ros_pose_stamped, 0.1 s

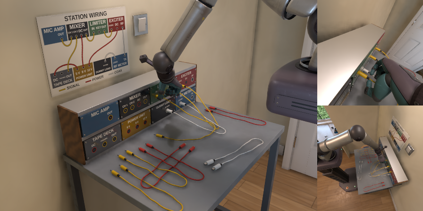R 641 -55 132, 30 5 -95, 12 -99 -1, 7, tips 17 31 107, 18 63 108, 7 44 73, -10 40 66, -21 39 60. Base. Camera -76 785 594, 61 -68 -41, -76 -65 -3
pose: {position: {x: 0.6407, y: -0.0551, z: 0.1323}, orientation: {x: -0.986, y: -0.058, z: -0.153, w: 0.015}}
gripper: {position: 0.0068}
thumb: {thumb_x: 0.0174, thumb_y: 0.0313, thumb_z: 0.1070}
index: {index_x: 0.0177, index_y: 0.0626, index_z: 0.1080}
middle: {middle_x: 0.0065, middle_y: 0.0437, middle_z: 0.0728}
ring: {ring_x: -0.0097, ring_y: 0.0405, ring_z: 0.0660}
little: {little_x: -0.0214, little_y: 0.0392, little_z: 0.0595}
base: {forward: 0.0000, left: 0.0000, turn_left: 0.000}

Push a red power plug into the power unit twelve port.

pose: {position: {x: 0.6168, y: -0.0772, z: 0.1526}, orientation: {x: -0.986, y: -0.058, z: -0.156, w: 0.014}}
gripper: {position: 0.0069}
thumb: {thumb_x: 0.0173, thumb_y: 0.0315, thumb_z: 0.1070}
index: {index_x: 0.0178, index_y: 0.0626, index_z: 0.1074}
middle: {middle_x: 0.0065, middle_y: 0.0437, middle_z: 0.0746}
ring: {ring_x: -0.0098, ring_y: 0.0407, ring_z: 0.0661}
little: {little_x: -0.0208, little_y: 0.0391, little_z: 0.0590}
base: {forward: -0.0001, left: 0.0000, turn_left: 0.000}
